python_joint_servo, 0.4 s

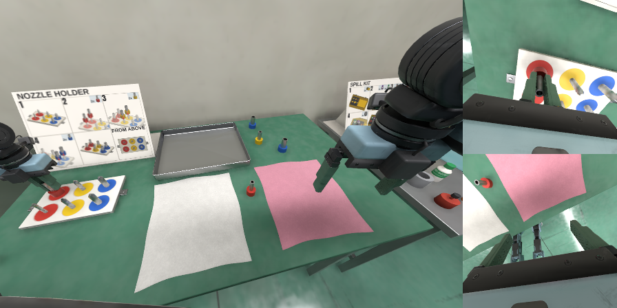R joints 111 48 -57 125 -73 116 -99, 374 -216 231, 0 0 -100, 0 -100 0, 110. L joints 108 78 -88 76 90 -85 13, 460 615 49, 0 0 -100, 27 -96 0, 14. Torso joints 423. Base. Head 3 43. Camera 188 4 477, 73 4 -68, 5 -100 0
right.servo_j([1.945, 0.833, -0.996, 2.190, -1.280, 2.021, -1.729])
right.gripper.move(0.110)
left.servo_j([1.882, 1.364, -1.536, 1.320, 1.567, -1.481, 0.229])
left.gripper.move(0.014)
torso.move(0.423)
base.move(0.000, 0.000, 0.000)
head.move(0.049, 0.749)

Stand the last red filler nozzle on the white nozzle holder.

left.servo_j([1.891, 1.366, -1.530, 1.323, 1.565, -1.496, 0.230])
left.gripper.move(0.031)
